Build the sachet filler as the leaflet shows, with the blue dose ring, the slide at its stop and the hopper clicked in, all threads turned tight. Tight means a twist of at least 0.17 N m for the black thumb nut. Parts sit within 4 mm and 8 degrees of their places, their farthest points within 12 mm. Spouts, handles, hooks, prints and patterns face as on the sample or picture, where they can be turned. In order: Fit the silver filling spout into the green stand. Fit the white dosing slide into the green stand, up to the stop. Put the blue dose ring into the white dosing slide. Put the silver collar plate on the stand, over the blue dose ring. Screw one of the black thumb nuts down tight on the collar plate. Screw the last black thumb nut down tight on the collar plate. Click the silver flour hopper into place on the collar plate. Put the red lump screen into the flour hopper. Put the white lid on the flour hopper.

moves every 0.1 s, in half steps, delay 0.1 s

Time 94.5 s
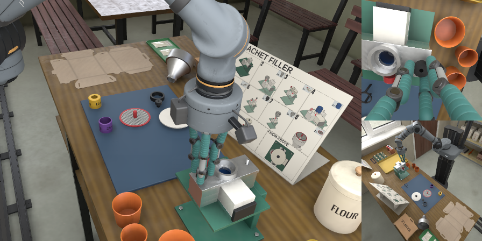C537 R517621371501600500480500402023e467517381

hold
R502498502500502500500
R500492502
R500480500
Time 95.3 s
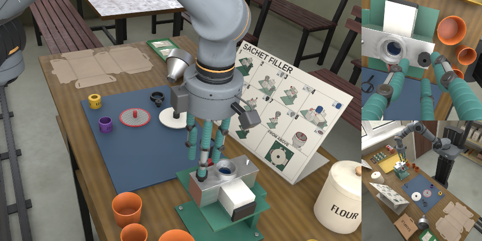C537 R517613375504600503498504400041e462512383

R493494565506424483500
R491506565504420483500
R491510565504420481500
R491512567502420480500
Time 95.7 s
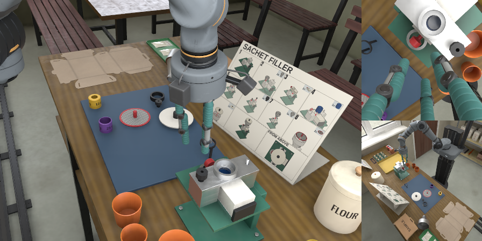C537 R515613390513598512555503417041e457508388

R491516567500420480500
R491516567496422478500
R491518565494422479500
R491518565492422479500
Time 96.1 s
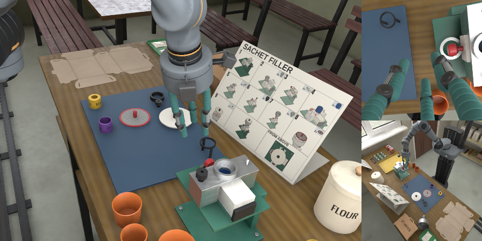C537 R513617405519596518592488462041e455506393

R491520565491420477500
R489520566489420477500
R489520566486422479500e507502527
R489522568484422480500
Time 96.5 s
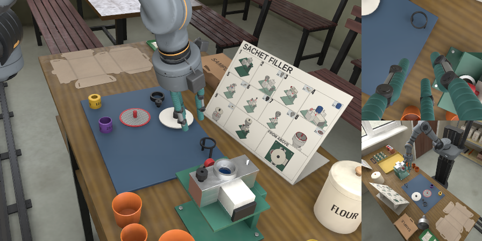C537 R511621418523595522595473515041e455507398

R491524565482422482500
R489524568482422482500
R489522568480422484500
R489522566480422486500
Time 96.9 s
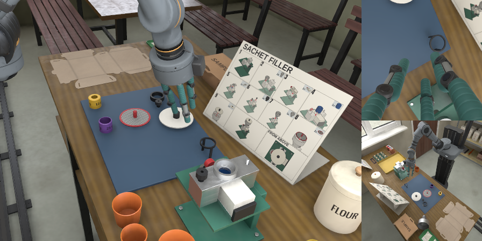C537 R509627434523595521560469574041e457510408

R491524565479422488500
R491526565479422488500
R489526566479422490500
R489528566479422494500
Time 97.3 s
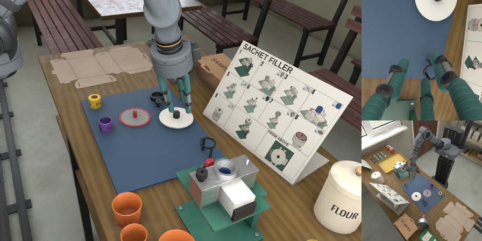C537 R506632449519597518504481598041e459515420

R489530564479424496500
R489532564480422498500
R489532564480422500500
R489534564480422502500
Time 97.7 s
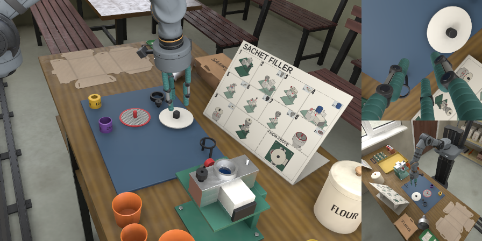C537 R504639463511599510447497585041e461525432

R489540564482422504500
R491546561485424506500
R492548555489430507500
R494546541493450507500
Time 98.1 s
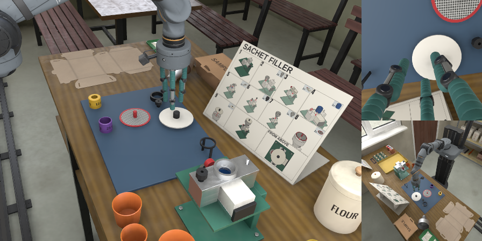C537 R501649476503600501409502542041e463542443

R497542525496470504500
R499530512500486500500
R501516506
R500506502502500500500
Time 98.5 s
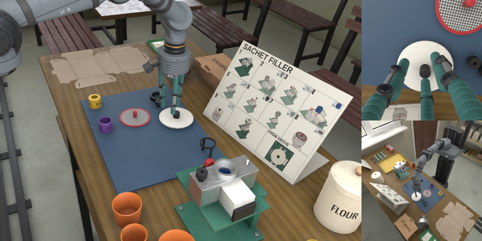C537 R501656479501600499404501529041e463551446

R500500500500500500500
hold
hold
B500501500
B501509500
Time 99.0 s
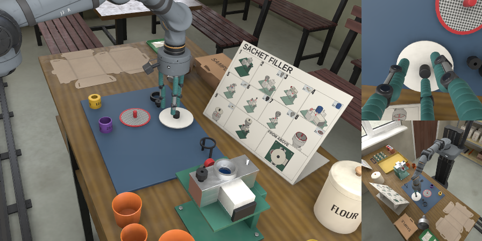C537 R501656479501600499404501529041e463551447

B502524500
B503539499
B503547499
B503546500
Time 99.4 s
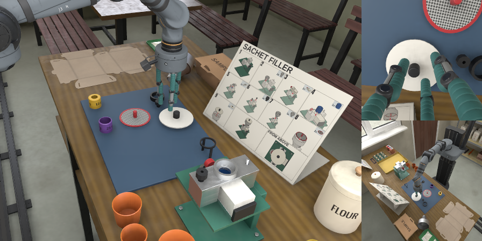C537 R496656490501600500404501529041e457551459

B503536500
R505500493 B501520499
hold
hold
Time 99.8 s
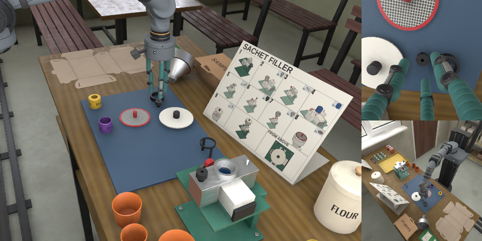C537 R489656502501600499404501529041e452551469

hold
hold
hold
hold
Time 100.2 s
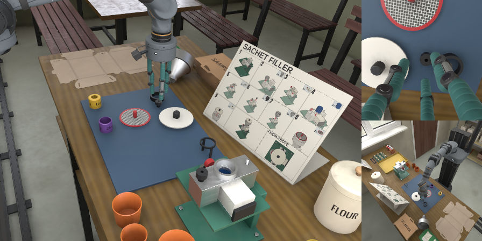C537 R490656501501600499404501529041e452551468

hold
hold
hold
hold
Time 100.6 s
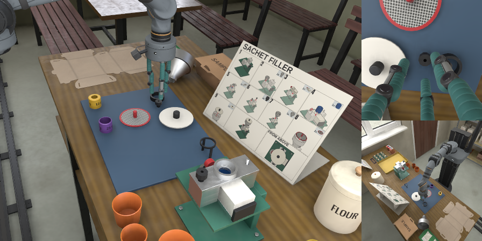C537 R490656501501600499404501529041e452551468

R498516504
R497532508502500500500
R497538508
R500536504
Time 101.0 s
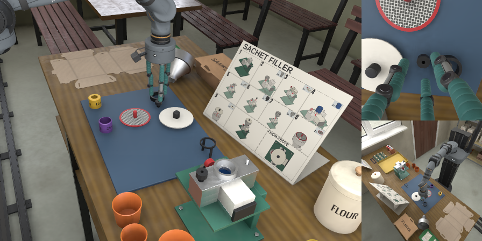C537 R490660502501600500404501529041e453555469

R500528500
R500518498
R502508500
hold
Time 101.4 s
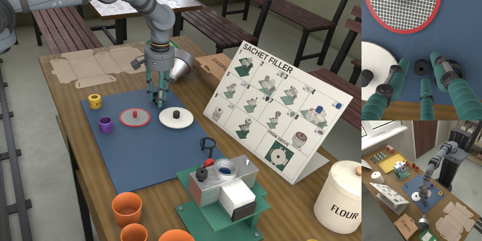C537 R489666502501600500404501529041e453559470

hold
R500500500
R500500500500500500460
R500502500500498502500
R500504500
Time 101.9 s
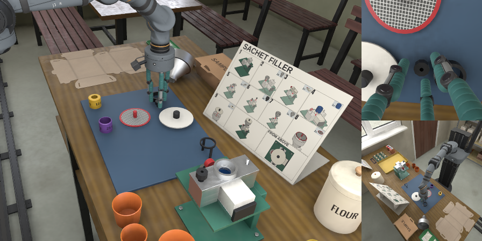C537 R490666503500600500404500529036e453560470

hold
hold
hold
hold
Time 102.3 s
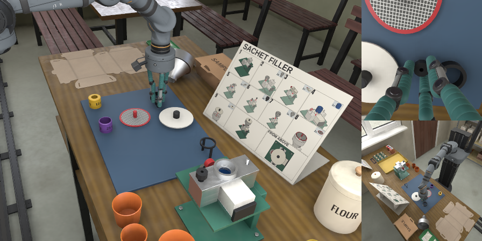C537 R490667502500600500404500528023e453560469

hold
R500496500
R500480500
R502460498
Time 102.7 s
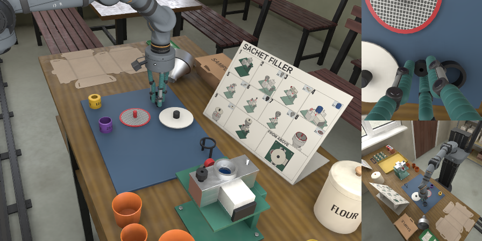C537 R490666502500600500404500528023e453560469

R508440481500494500500
R518430460500484500500
R527430437500478502500
R534438424500474502500
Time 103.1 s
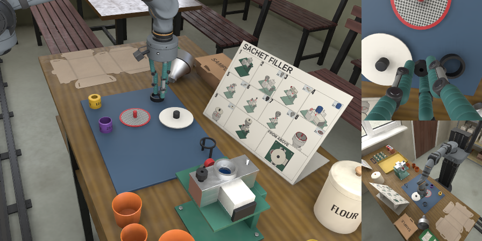C537 R492652497501600501402501521023e454548466

R537444417500470502500
R537446415498470500500
R537446415498470500500
R537448415498470500500
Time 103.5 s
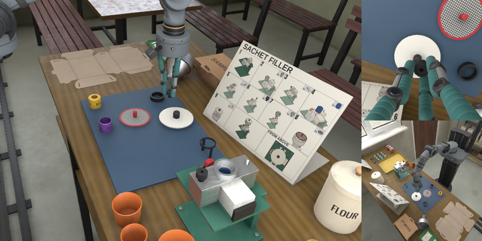C537 R501640478501600501400501499023e458536452

R539452413498470500500
R541452413500468500500
R541452413500468502500
R541452413500468500500
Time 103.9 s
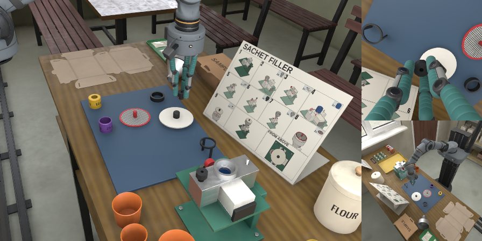C537 R510627457500600501404501472023e462528434

R539454413498468500500
R539454413498468500500
R541456413500468500500
R541458413500468500500
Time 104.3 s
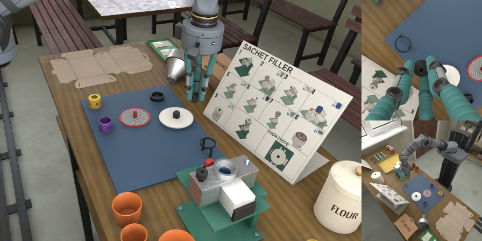C537 R519617438500600501414501450023e464526421

R540462409500468500500
R543464411500468500500
R543470413500468500500
R537482417500470500500
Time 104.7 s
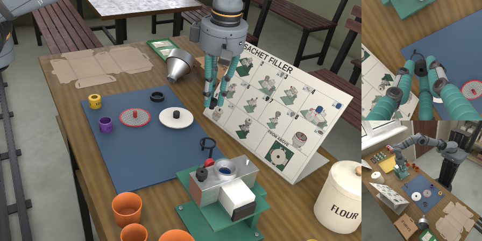C537 R528609418500600501428501430023e470532409

R529500434500476498500
R521516457500484498500
R512518481498492500500
R504514496
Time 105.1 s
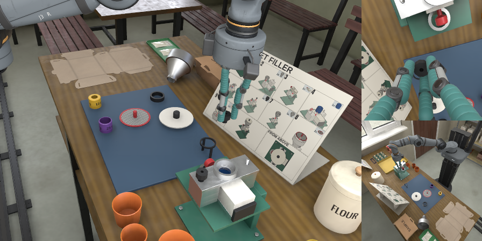C537 R532610407500600501438501422023e474540403

hold
hold
R500500500
hold
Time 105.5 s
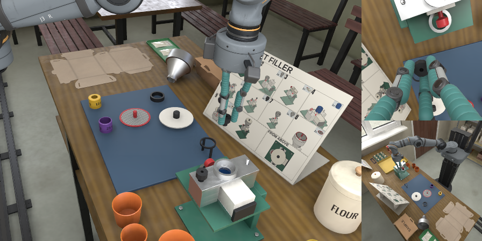C537 R532611407500600500438500422023e474540403

hold
hold
B500496500
B499483500
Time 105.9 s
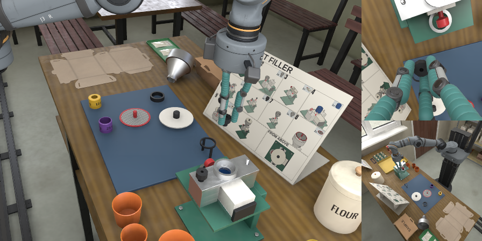C537 R533611407500600500438500422023e474540403

B498467500
B497455500
B496450500
R502500496502500500500 B497453500
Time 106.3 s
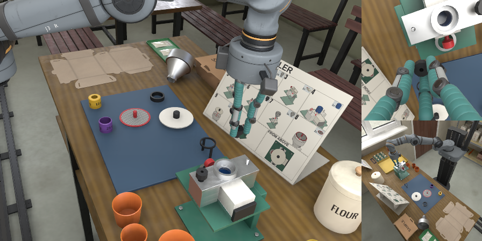C537 R541612391500600500438500422023e482540387

B498463500
B499481500
hold
hold
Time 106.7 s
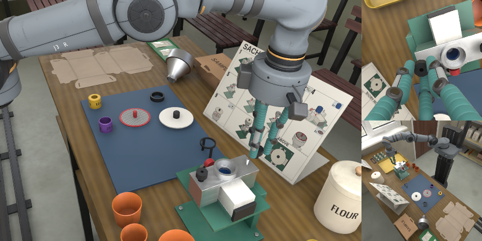C537 R546612381500600501438501422023e487540378

hold
hold
hold
hold
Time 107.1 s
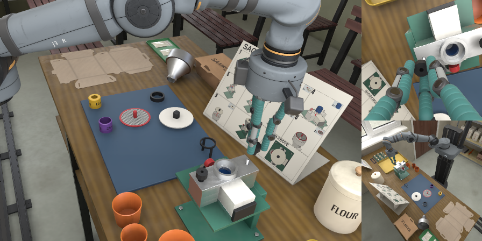C537 R546611382500600501438501422023e486540378

hold
R495502507
R491506509498500498500
R491506509
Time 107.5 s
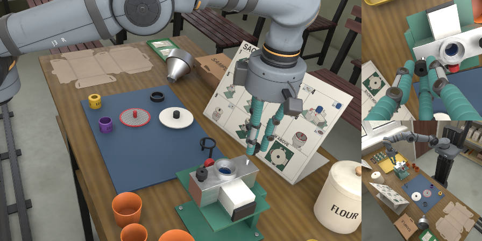C537 R544612384501600500438500422023e485537379

R493506509
R497512506
R498520502
R500522500
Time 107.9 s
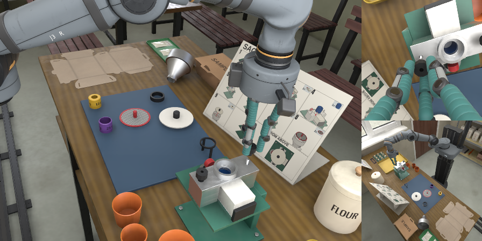C537 R543615385501600500438500422023e484535380

R500518500
R502510500
R502504500
R500504502
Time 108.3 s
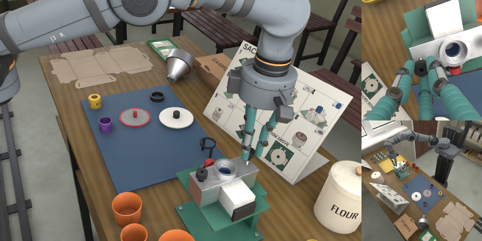C537 R544617385501600500438501422023e485536380

hold
R498504500
R498506498
R500506496
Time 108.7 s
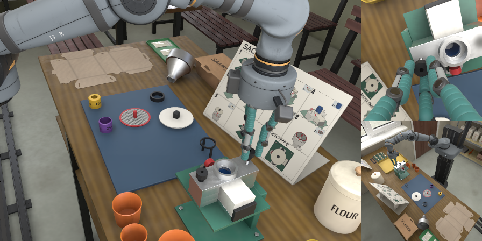C537 R543617385502600500438501422023e484535380

R502506496
R502506498
R502508500
R502516500
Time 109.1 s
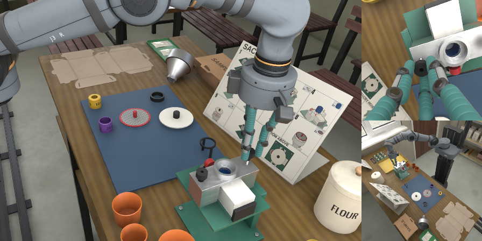C537 R543617385501600500438501422023e485536380

R500522500
R500524500
hold
hold
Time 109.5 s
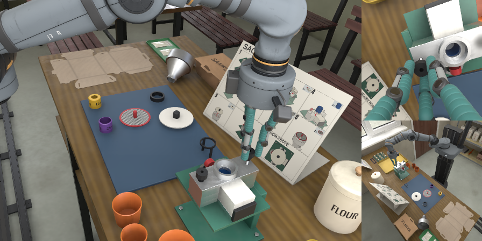C537 R543617385502600500438501422023e484535380

R500508498
R502496498
R502488498
R500486500
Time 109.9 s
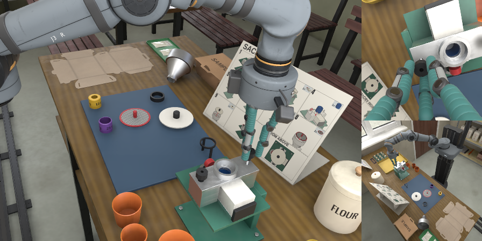C537 R544616385501600500438500422023e485536380

R498490500
hold
hold
hold
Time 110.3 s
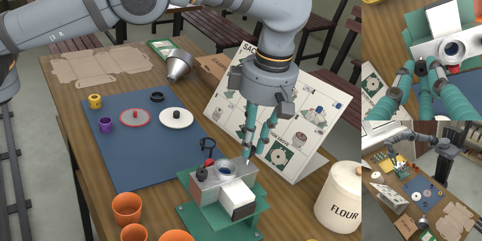C537 R544615385501600500438501422023e485535380

R500504498
R500510498500500502500
R502512500
R502512502
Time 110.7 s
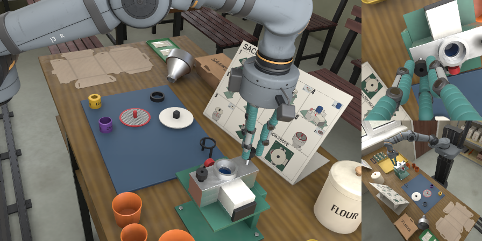C537 R544617384500600500438500422023e485537380

R502508502
hold
hold
R498502500
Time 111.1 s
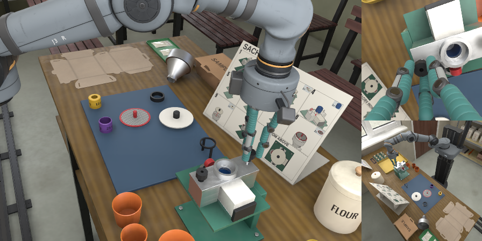C537 R544618385500600500438500422023e486538380

R496502498
hold
R500500496
R502502498
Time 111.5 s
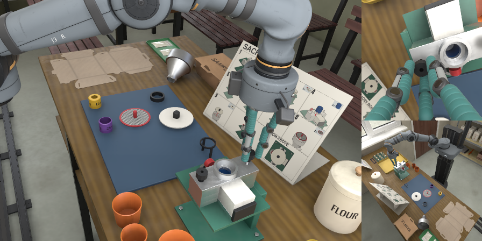C537 R544618384500600500438500422023e485537379

R504502500
R502502502
R500508500
R498516500
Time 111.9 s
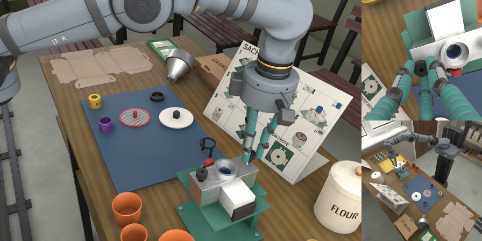C537 R544619384500600500438500422023e486538380

hold
R500504498
hold
hold
R500504500500544500500
